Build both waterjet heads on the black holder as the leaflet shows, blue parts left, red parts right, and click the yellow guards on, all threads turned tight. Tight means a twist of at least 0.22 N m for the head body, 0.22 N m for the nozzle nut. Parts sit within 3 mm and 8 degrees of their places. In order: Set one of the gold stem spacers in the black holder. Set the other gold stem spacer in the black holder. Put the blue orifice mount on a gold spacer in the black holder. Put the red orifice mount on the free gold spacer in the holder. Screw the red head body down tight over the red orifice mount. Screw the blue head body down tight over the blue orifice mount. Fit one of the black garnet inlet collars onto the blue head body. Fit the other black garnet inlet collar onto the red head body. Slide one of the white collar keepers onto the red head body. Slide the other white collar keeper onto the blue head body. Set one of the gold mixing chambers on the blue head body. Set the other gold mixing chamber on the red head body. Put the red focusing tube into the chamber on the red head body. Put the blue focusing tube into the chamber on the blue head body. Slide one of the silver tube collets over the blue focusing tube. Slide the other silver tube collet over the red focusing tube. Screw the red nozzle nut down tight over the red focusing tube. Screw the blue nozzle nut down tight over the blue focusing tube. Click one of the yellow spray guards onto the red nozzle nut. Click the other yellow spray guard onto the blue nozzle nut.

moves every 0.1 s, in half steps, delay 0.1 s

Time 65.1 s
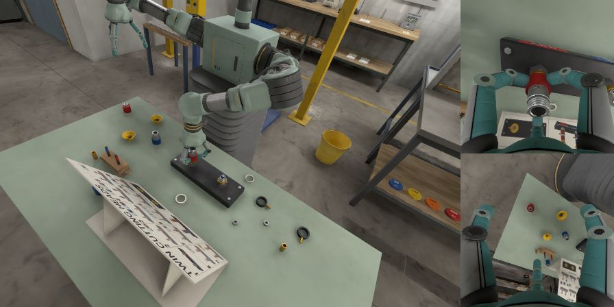C545 R400594486500600500580500440142t500418647i571541647m429541647e387562549 L481656393500600500600500508032t500525632i519489632m479488632e540563374

L503498501501494502500t500501500i501500500m499500500
L505498502501486502500t500502500i502498500m498499500
L505498502500452500500t500503500i503498500m497498500
L504498500500414500500t500504500i503498500m497498500
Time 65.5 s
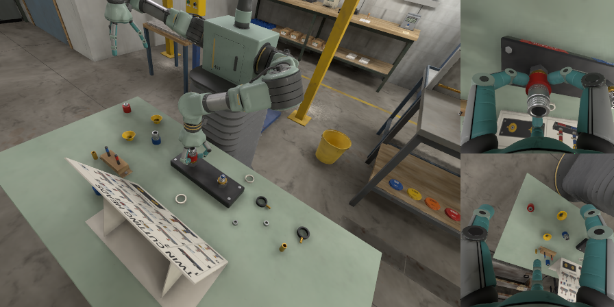C545 R400594486500600500580500440142t500418647i571541647m429541647e387562549 L481656393500600500599500511034t500526633i520489632m478488633e541563374

L503498501500386500500m497499500
L503498501500378500500i502499500
L503498501500376500500i502498500m499500500
L502496499500376500500i502499500e503516496
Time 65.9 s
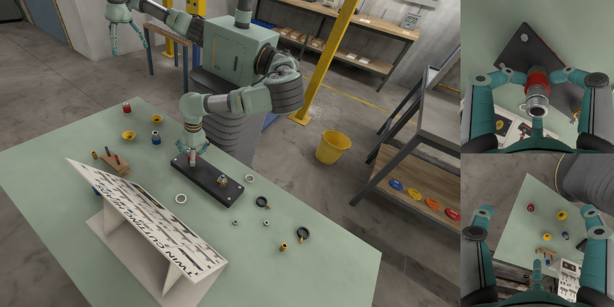C545 R400594486500600500580500440142t500418647i571541647m429541647e387562549 L482656393500600500580500560041t500530632i523486632m474486633e542566373

L503498501500374500500t500499500i502499500m501500500
L503498501500374500500
L503498501500374500500
L503498501500376500500
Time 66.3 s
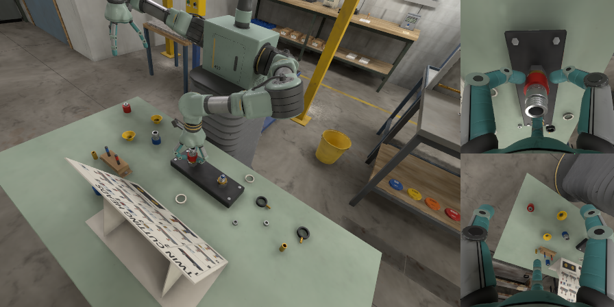C545 R400594486500600500580500440142t500418647i571541647m429541647e387562549 L482656393500600500504500600043t500530633i525485632m474485633e543569372

L503498501500376500500
L503498501500376500500
L503498501500376500500
L503498501500376500500
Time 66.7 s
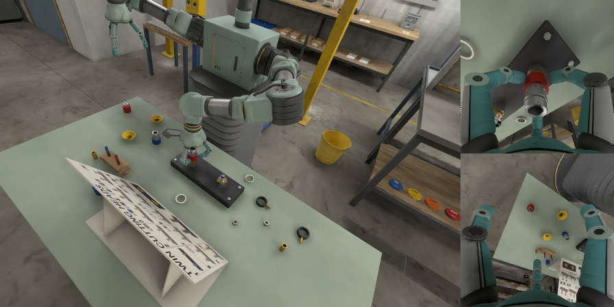C545 R400594486500600500580500440142t500418647i571541647m429541647e387562549 L482656393500600500440500580043t500529633i525485632m475485633e544573371

L503498501500376500500
L503498501500374500500
L503498501500374500500
L503498501500376500500
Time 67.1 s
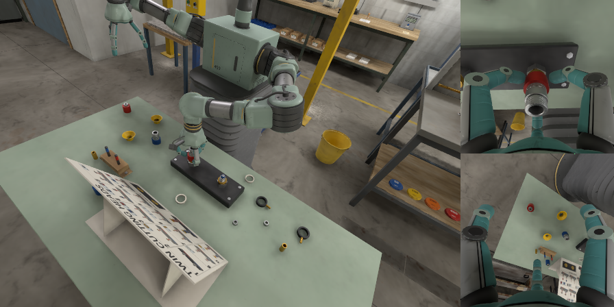C545 R400594486500600500580500440142t500418647i571541647m429541647e387562549 L482656393500600500401500515043t500529633i525485632m475485633e546578371

L503498501500376500500
L503498501500376500500
L503498501500374500500
L503498501500376500500
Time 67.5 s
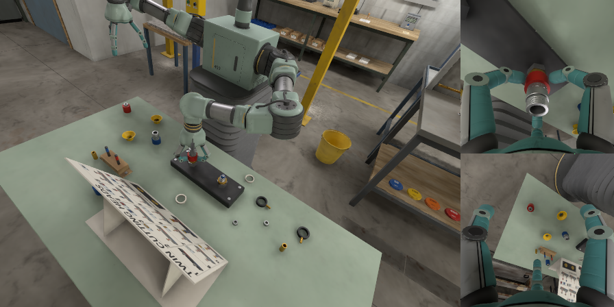C545 R400594486500600500580500440142t500418647i571541647m429541647e387562549 L482656393500600500426500433043t500529633i525485632m475485633e547584370

L503498501500376500500
L503498501500376500500e503528501
L503498501502376499500
L503498501500376500500
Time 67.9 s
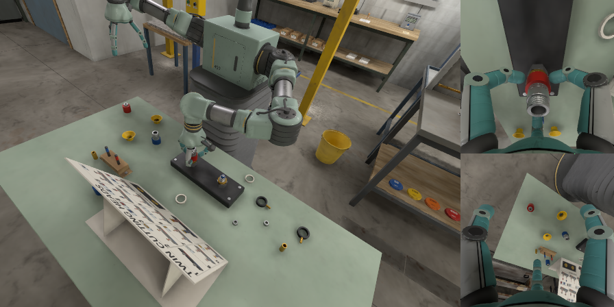C545 R400594486500600500580500440142t500418647i571541647m429541647e387562549 L482656393500600500494500400043t500529633i525485632m475485633e548589370

L503498501500376500500
L503498501500374500500
L502498499500374500500
L502498499500376500500
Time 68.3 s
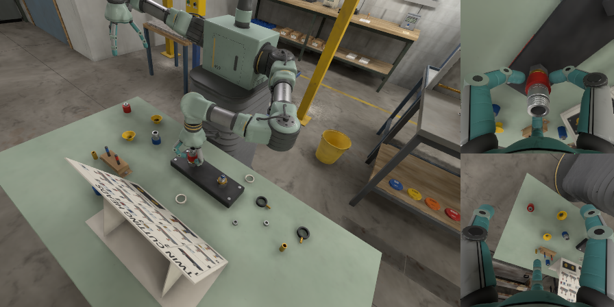C545 R400594486500600500580500440142t500418647i571541647m429541647e387562549 L482656393500600500558500419043t500529633i525485632m475485633e549595371

L503498501500376500500
L503498501500384500500
L503498501500418500500
hold
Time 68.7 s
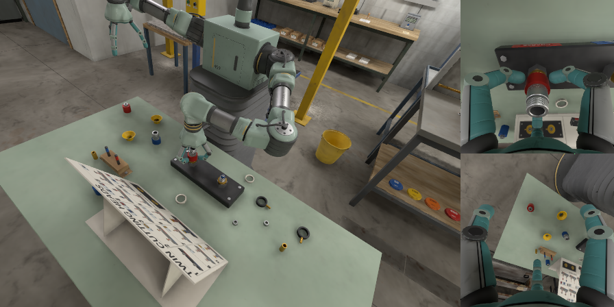C545 R400594486500600500580500440142t500418647i571541647m429541647e387562549 L482656393500600500600500493043t500529633i525485632m475485633e549602372

hold
hold
hold
L503498501500502500500t500494500i496503500m505503500
L503498501500504500500
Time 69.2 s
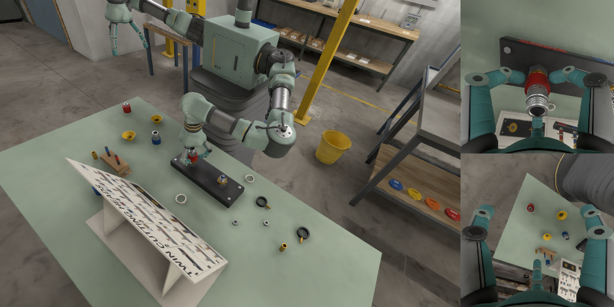C545 R400594486500600500580500440142t500418647i571541647m429541647e387562549 L482656393500600500599500510043t500529633i525485632m475485633e549603372

L503498501500506500500
L501498502500514500500t500502500i496502500m500500499
L501498502500548500500i496502500m500500499
L501498502500588500500t500498498i496502498m506503497
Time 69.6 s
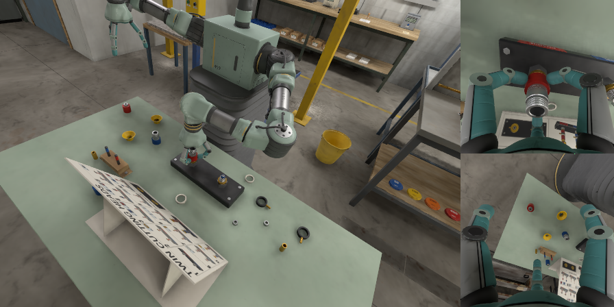C545 R400594486500600500580500440142t500418647i571541647m429541647e387562549 L482656393500600500600500506035t500525633i522488633m477487633e548603372

L503498501501614502500t500490495i489507492m514508492
L504498500501622502500t500487493i486510489m517510489
L504496500501624502500t500489494i486509490m516508490
L503496501500626500500
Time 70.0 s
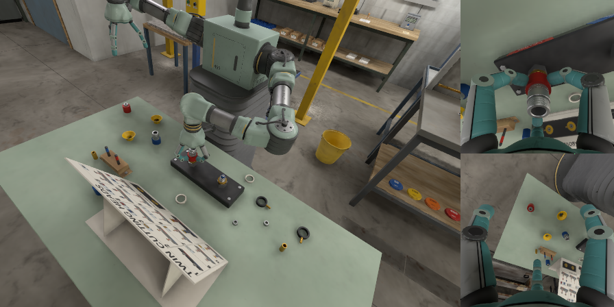C545 R400595486500600500580500440142t500418647i571541647m429541647e387562549 L481656393500600500590500456032t500525632i519488632m479489632e549598371

L503496501498626501500t500488494i485510490m516509490
L503496501498624501500
L503496501501624502500t500487493i483511488m518510488
L503496501501624502500t500489495i486509491m515509491
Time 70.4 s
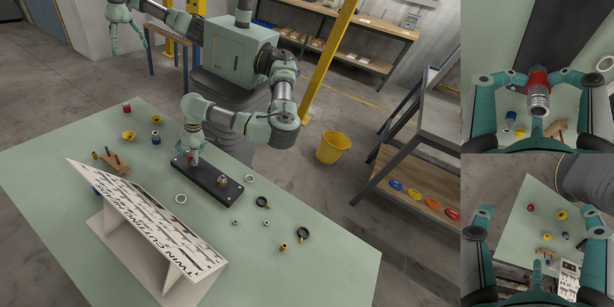C545 R400594486500600500580500440142t500418647i571541647m429541647e387562549 L482656393500600500523500403032t500525632i519488632m480488632e548591371

L501496502501626502500t500488494i485510490m516509490
L501496502500626500500t500487493i483511488m518510488
L501496502500626500500i484510488m517510488
L501496502500626500500i483511488
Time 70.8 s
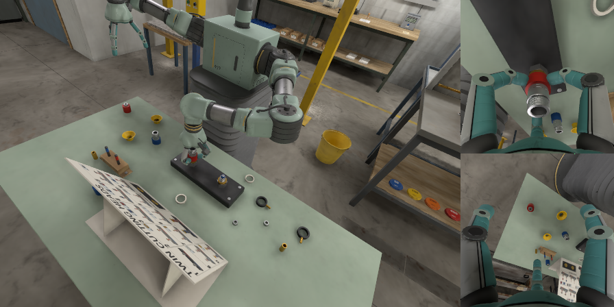C545 R401594486500600500580500440142t500418647i571541647m429541647e387562549 L482656393500600500456500410032t500525632i520488632m480488632e547586370

L501496502501624502500t500485492i481512486m519512486
L501496502501624502500t500484491i480512485m520512485
L499496503501624502500
L499496503500626500500e489464504
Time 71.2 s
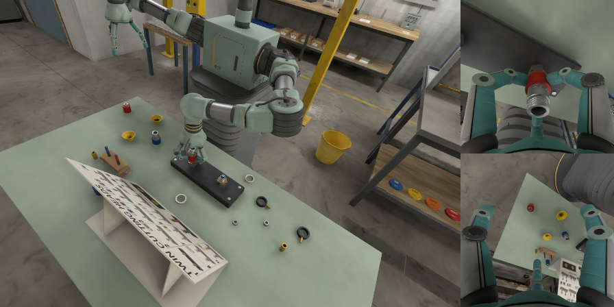C545 R401594486500600500580500440142t500418647i571541647m429541647e387562549 L482656393500600500406500467032t500525632i520488632m480488632e547580370

L500496504500626500500
L500496504498626501500
L500496504500626500500
L500496504500626500500
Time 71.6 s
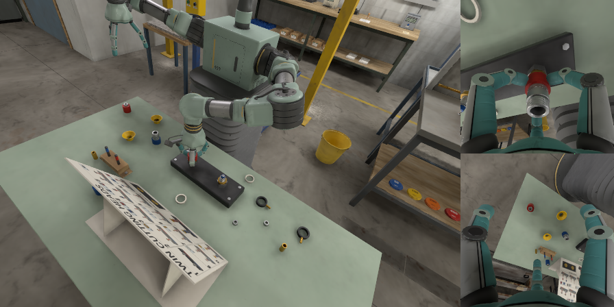C545 R401595486500600500580500440142t500418647i571541647m429541647e387563549 L482656393500600500410500543032t500524632i520487632m480488632e545574371

L500496504500626500500
L501496506501624502500
L503496505501624502500
L503496505500626500500
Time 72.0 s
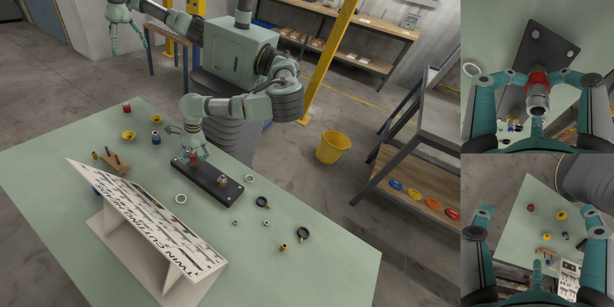C545 R401594486500600500580500440142t500418647i571541647m429541647e387563549 L482656393500600500476500597032t500524632i520487632m480487632e544570372

L503498505500626500500
L503498505500626500500
L503498505501626502500
L503498505500626500500
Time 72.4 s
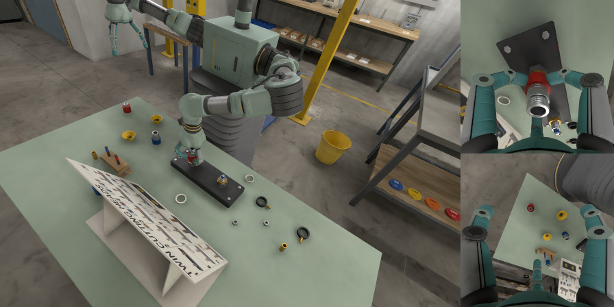C545 R400594486500600500580500440142t500418647i571541647m429541647e387563549 L482656393500600500552500586032t500524632i520487632m480487632e542567373

L503498505500626500500
L503498505500618500500
L503496505501582502500
hold
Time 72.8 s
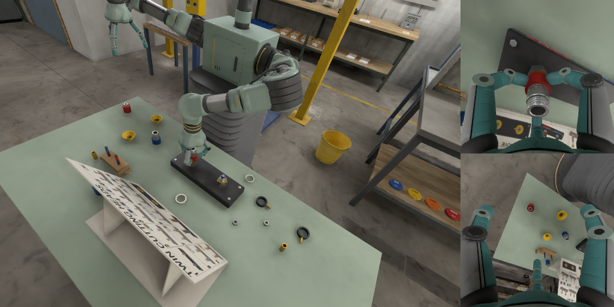C545 R400594486500600500580500440142t500418647i571541647m429541647e387563549 L481656393500600500597500525032t500524632i519487632m480488632e541564374

hold
hold
hold
L504498503500498500500t500492495i489507493m511507493
L504498503500494500500t500499500i499500500m501500500
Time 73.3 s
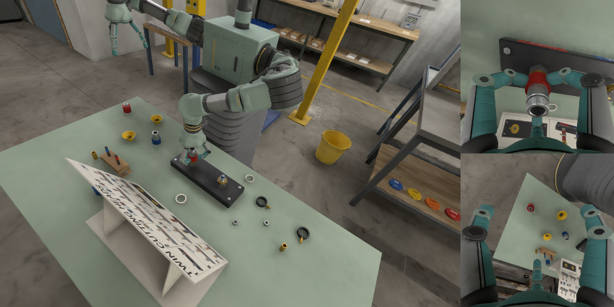C545 R400594486500600500580500440142t500418647i571541647m429541647e387563549 L481656393500600500600500507032t500524632i519487632m480488632e540563374

Lt500502500i501499500m499499500
L504498503500486500500t500503500i502499500m498499500
L504498503500452500500t500504500i503498500m497499500
L504498503500412500500t500504500i505498500m496499500
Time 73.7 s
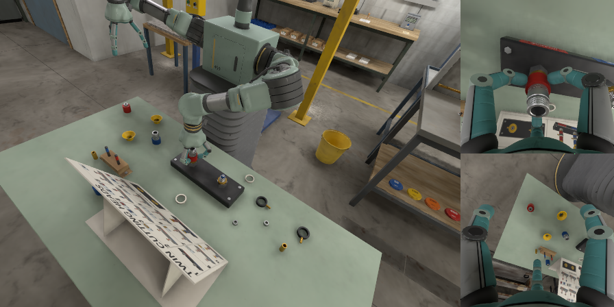C545 R400594486500600500580500440142t500418647i571541647m429541647e387563549 L481656393500600500599500513036t500527632i521486633m478486633e540563374

L503498501500384500500t500502500i504499500
L503498501500376500500e504514495
L503498501500376500500
L503498501500376500500
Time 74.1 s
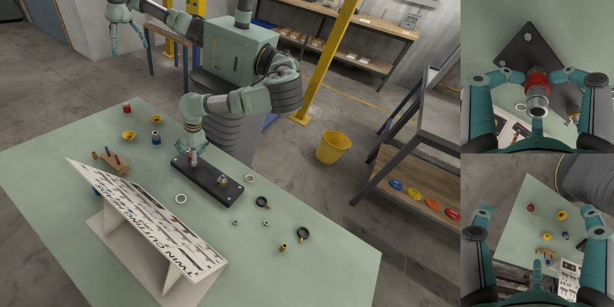C545 R400594486500600500580500440142t500418647i571541647m429541647e387563549 L482656393500600500574500567043t500530632i525485633m474485633e541566373

L503498501500376500500
L502498499500376500500
L503498501500376500500
L504498500500374500500
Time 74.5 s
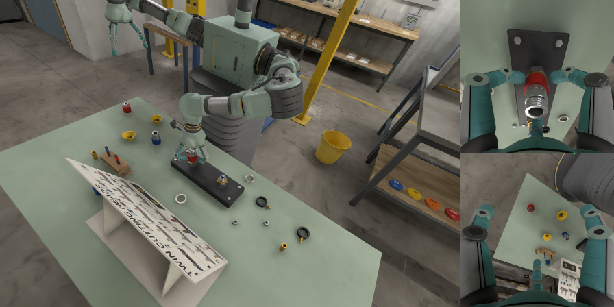C545 R400594486500600500580500440142t500418647i571541647m429541647e387562549 L481656393500600500496500600043t500530632i525485633m474485633e543569373

L503498501500374500500
L503498501500376500500
L503498501500376500500
L503498501500376500500
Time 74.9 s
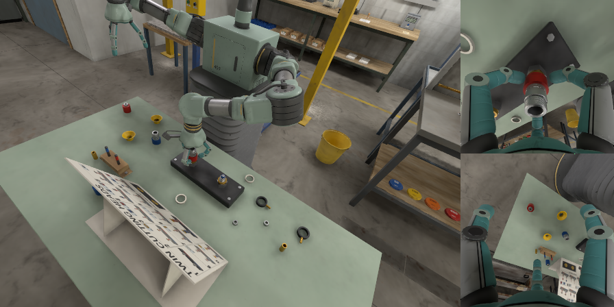C545 R400594486500600500580500440142t500418647i571541647m429541647e387562549 L482656393500600500427500568043t500530632i525485633m474485633e544573372

L503498501500376500500
L503498501500376500500
L503498501500374500500
L503496501500374500500
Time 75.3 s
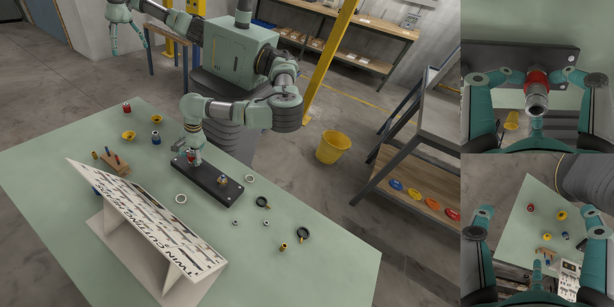C545 R400594486500600500580500440142t500418647i571541647m429541647e387562549 L482656393500600500400500497043t500530632i525485633m474485633e546578371

L503498501500376500500
L503498501500376500500
L503498501500376500500
L503498501500376500500
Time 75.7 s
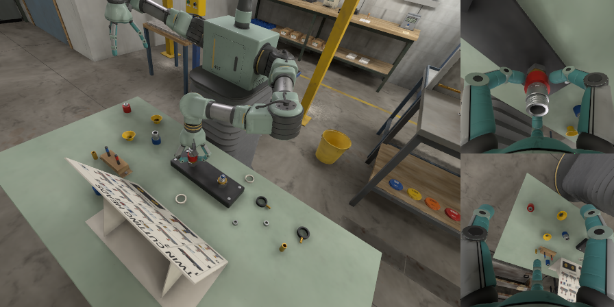C545 R400594486500600500580500440142t500418647i571541647m429541647e387562549 L482656393500600500431500427043t500530632i525485633m474485633e547583370

L503498501502376499500
L503498501502376499500
L502498499500374500500
L503498501500374500500
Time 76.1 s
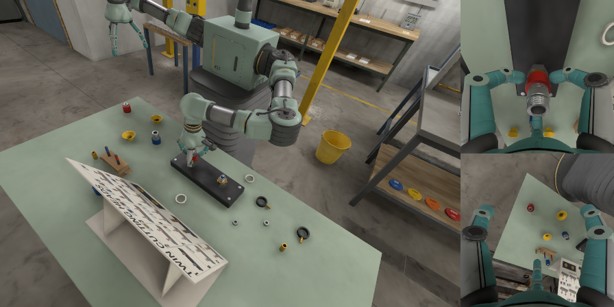C545 R400594486500600500580500440142t500418647i571541647m429541647e387562549 L482656393500600500502500400043t500530632i525485633m474485633e548589370

L503498501500376500500e499526503
L503498501500376500500
L502498499500376500500
L503500501500376500500
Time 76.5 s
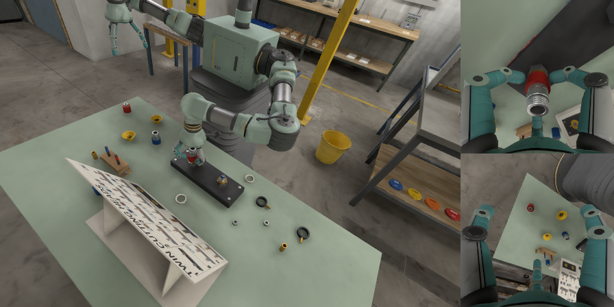C545 R400594486500600500580500440142t500418647i571541647m429541647e387562549 L482656393500600500572500431043t500530632i525485633m474485633e548594371

L503498501500376500500
L503498501500382500500
L503498501500418500500
hold
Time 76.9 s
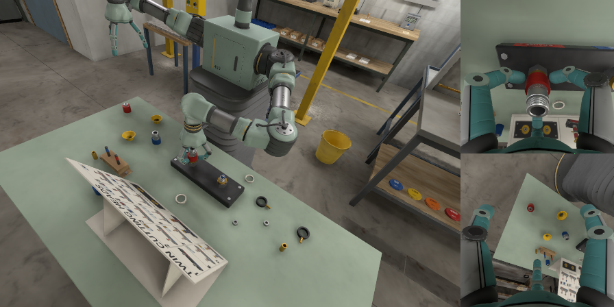C545 R400594486500600500580500440142t500418647i571541647m429541647e387562549 L482656393500600500600500499043t500530632i525485633m474485633e549601372

L503498501500490500500
hold
hold
L503496501500502500500t500498500i496503500m505503500
L503496501500506500500
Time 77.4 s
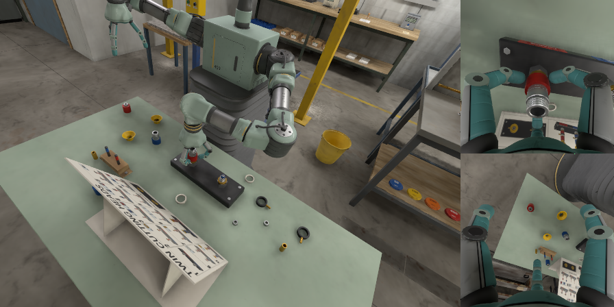C545 R400594486500600500580500440142t500418647i571541647m429541647e387562549 L482656393500600500600500509043t500530632i525485633m474485633e549603372

L503498501500506500500t500494500i496503500
L503498501500514500500i496503500m501500500
L503498501500548500500t500496500i499500500
L503498501500588500500t500499499i496502498m505503497
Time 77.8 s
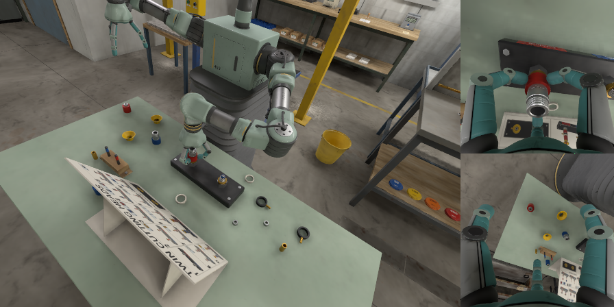C545 R400594486500600500580500440142t500418647i571541647m429541647e387562549 L482656393500600500600500502035t500525633i521488633m477487633e548602372

L503498501501614502500t500493495i488507492m515508491
L501498502501622502500t500487492i481512486m522512485
L501496502500624500500t500486491i480512484m523512483
L501496502498624501500t500487493i481510487m521510486
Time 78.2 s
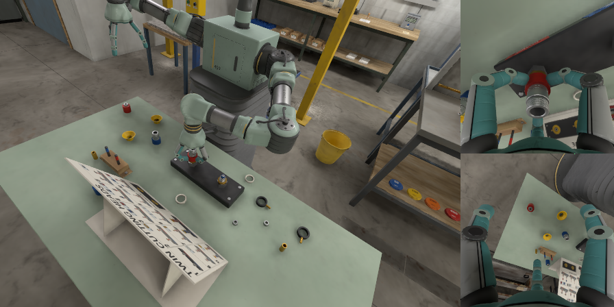C545 R400594486500600500580500440142t500418647i571541647m429541647e387562549 L482657393500600500578500438032t500524632i520489632m478489632e549597371

L501496502498624501500t500489494i483509489m519509488
L501496502501626502500t500491494i485507490m516508490
L501496502501626502500t500489493i483508488m518509488
L501496502501626502500t500490494i484508490m517508489
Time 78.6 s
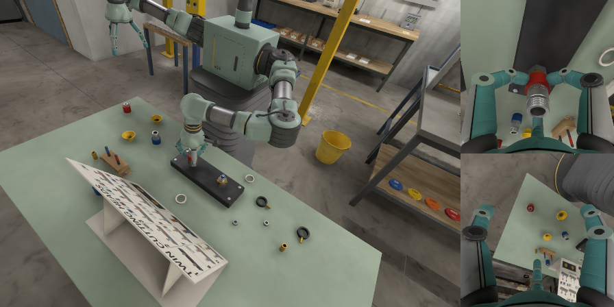C545 R401594486500600500580500440142t500418647i571541647m429541647e387562549 L482657393500600500512500401032t500524632i520489632m479489632e548591370

L501496502499624503500t500488493i482509488m519509487
L501496502498624501500t500486492i480510486m521510485
L501496502498624501500i479510485m522511485
L501496502500626500500
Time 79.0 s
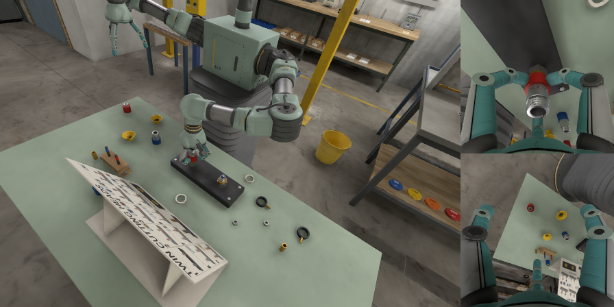C545 R401594486500600500580500440142t500418647i571541647m429541647e387562549 L482657393500600500447500415032t500524632i520489632m479489632e547585370

L502496504501626502500
L502496504501626502500
L500496504499624503500
L500496504500624500500
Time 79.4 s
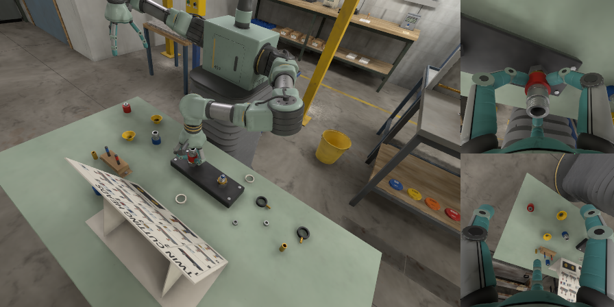C545 R401594486500600500580500440142t500418647i571541647m429541647e387562549 L482657393500600500401500488032t500524632i521489632m479489632e546580371

L500496504500626500500
L502496504500626500500
L502496504501626502500
L503496505501624502500
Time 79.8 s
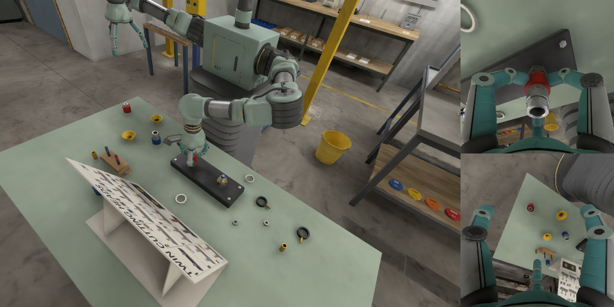C545 R400594486500600500580500440142t500418647i571541647m429541647e387562549 L482657393501600500421501561031t500524632i521489632m479489632e544575371

L503496505501624502500
L503496505501626502500e488472507
L503496505501626502500
L502496504500626500500
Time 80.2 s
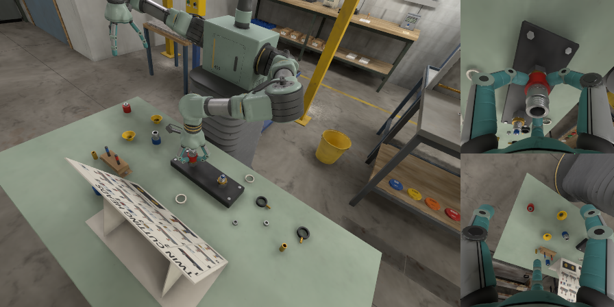C545 R400594486500600500580500440142t500418647i571541647m429541647e387562549 L482657393500600500487500599031t500523632i520489632m479489632e543570372

L502496504500624500500
L502496504500624500500
L502496504501624502500
L502496504501626502500
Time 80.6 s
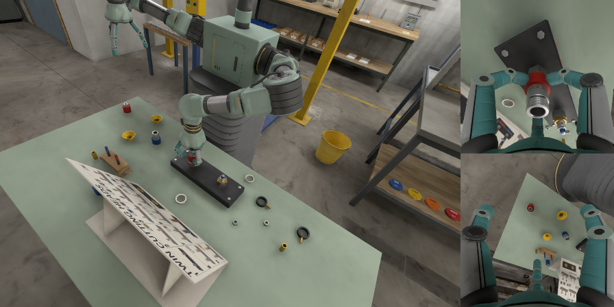C545 R400594486500600500580500440142t500418647i571541647m429541647e387562549 L482657393500600500561500580031t500523632i520489632m479489633e541566373

L502496504501626502500
L502496504500618500500
L502496504500582500500
L502496504500540500500
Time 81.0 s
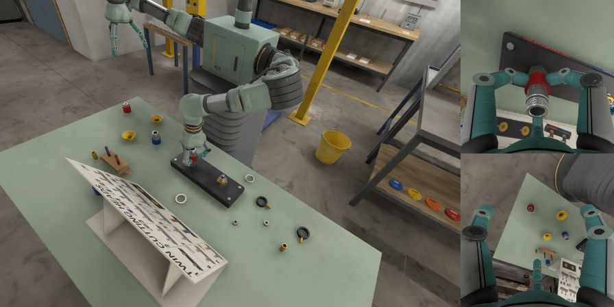C545 R400594486500600500580500440142t500418647i571541647m429541647e387562549 L482657393500600500599500516031t500523632i520489632m479489633e540563374

Lt500486491i478510484m523511484
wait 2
L502496504500498500500t500493496i488505493m513506493
L502496504500494500500t500501500i499500500m501500500
Lt500502500i501499500m499499500
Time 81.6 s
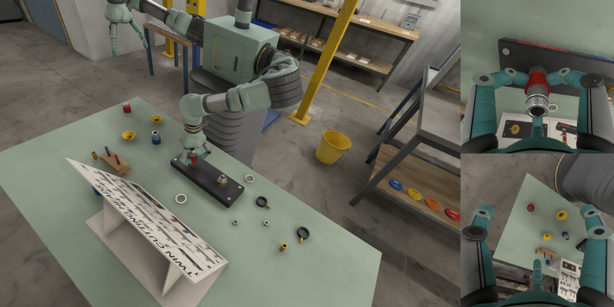C545 R400594486500600500580500440142t500418647i571541647m429541647e387562549 L482657393500600500600500506031t500523632i520489632m479489633e540563374

L502498504500486500500t500503500i503499500m498499500
L503498501500452500500t500503500i503498500m498499500
L503498501500410500500t500504500i504497500m497498499
L504498500500384500500m498498499
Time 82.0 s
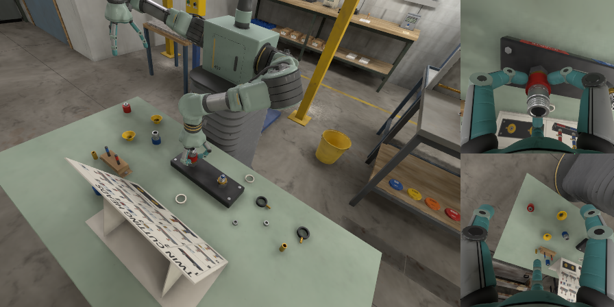C545 R400594486500600500580500440142t500418647i571541647m429541647e387562549 L481657393500600500598500518037t500527632i522488632m476487633e540563374

L504498500500376500500
L504498500500374500500m500499500
L503498501500374500500
L501498502500374500500
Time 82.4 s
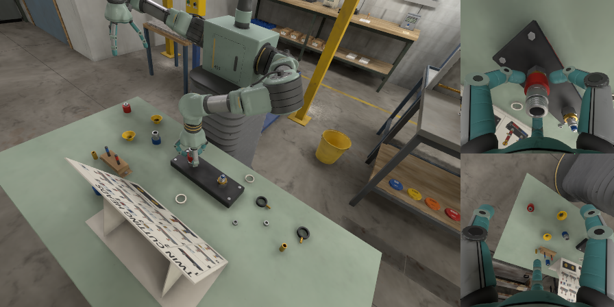C545 R400594486500600500580500440142t500418647i571541647m429541647e387562549 L482657393500600500560500580043t500530632i525485633m474485632e542566373

L503498501500374500500
L502498499500374500500
L503498501500374500500e504522495
L503498501500374500500
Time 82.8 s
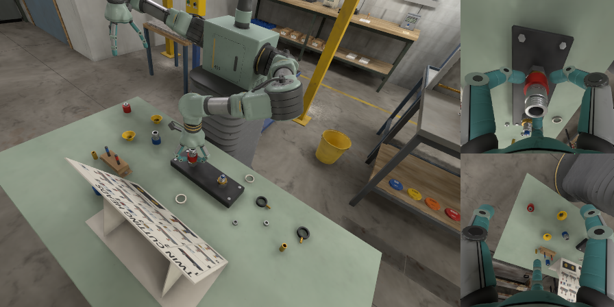C545 R400594486500600500580500440142t500418647i571541647m429541647e387562549 L481657393500600500496500600044t500530632i525485633m474485633e543570372

L503498501500374500500
L504498500500374500500
L503498501500374500500
L503498501500376500500
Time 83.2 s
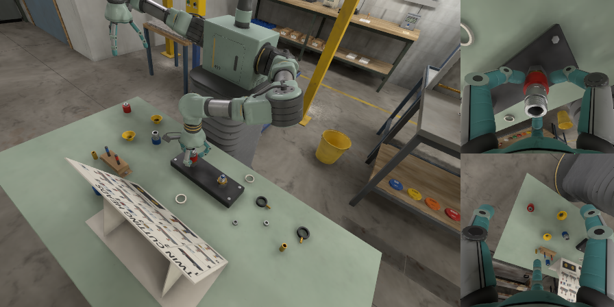C545 R400594486500600500580500440142t500418647i571541647m429541647e387562549 L482657393500600500420500559044t500530632i525485633m474485633e544574371

L503498501500376500500
L503498501500374500500
L503498501500380500500
L503498501500418500500
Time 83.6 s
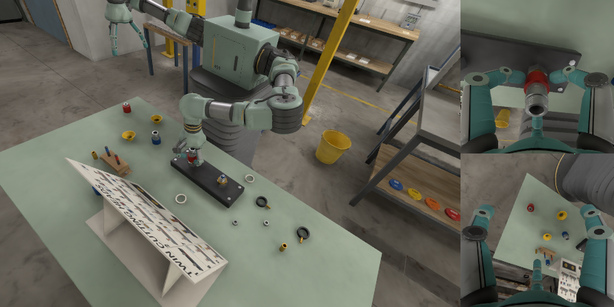C545 R400594486500600500580500440142t500418647i571541647m429541647e387562549 L482657393500600500401500485044t500530632i525485633m474485633e546579371

L503498501500460500500
hold
hold
hold
